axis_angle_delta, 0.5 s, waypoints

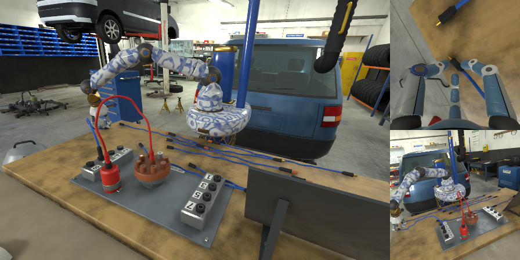R 306 -555 37, -33 -18 -93, 80 46 -37, 27, tips 0 -22 147, 18 11 146, -19 11 147. Base. Camera 965 318 432, -84 -37 -39, -42 91 3

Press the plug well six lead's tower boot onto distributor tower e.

position: 0.0 0.0 -1.7; rotation: 0.50 -0.70 0.51 0.9; gripper: 2.7; index: -0.1 0.0 0.0; middle: 0.0 0.0 0.0
base: 0.0 0.0 0.0
